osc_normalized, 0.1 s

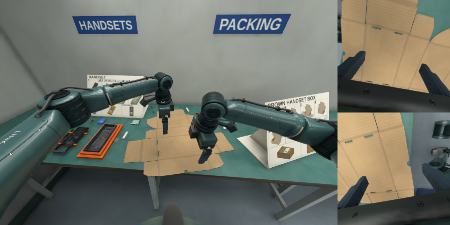R 416 -101 137, 13 6 -99, -98 -14 -13, 110. L 542 39 148, 0 0 -100, 99 16 0, 110. Base. Camera 117 3 505, 82 2 -57, 3 -100 0

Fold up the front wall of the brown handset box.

[-0.030, -0.008, 0.001, -0.021, 0.038, 0.008, -1.00, 0.000, 0.000, 0.000, 0.000, 0.000, 0.000, -1.00, 0.000, 0.000, 0.000]
